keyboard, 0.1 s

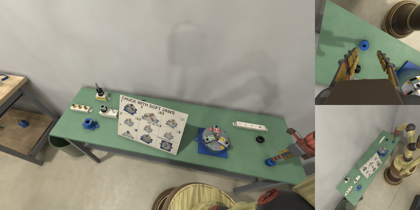R 667 800 229, -1 100 1, -95 0 -31, 60. Base. Camera 922, 0 81 59, 100 0 0

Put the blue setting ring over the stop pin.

> d2 f10
